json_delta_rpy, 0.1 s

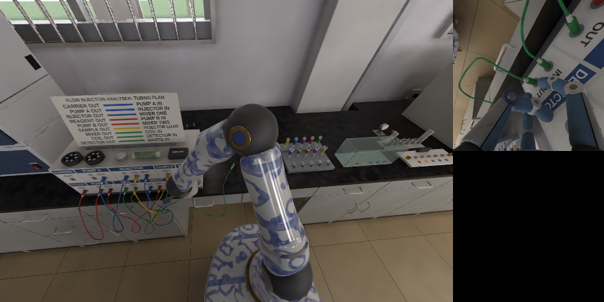R 414 276 80, 46 1 -89, 89 2 46, 33, tips 0 28 102, 19 14 143, -19 9 144. Base. Head -5 47. Camera 19 144 747, 68 -6 -73, -9 -100 0

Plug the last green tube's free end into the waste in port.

{"arm": {"position": {"x": -2.2, "y": -0.3, "z": 4.5}, "grip": 0.19, "index": {"index_x": 1.0, "index_y": 0.6, "index_z": 1.6}, "middle": {"middle_x": 0.5, "middle_y": 0.4, "middle_z": 1.4}}}
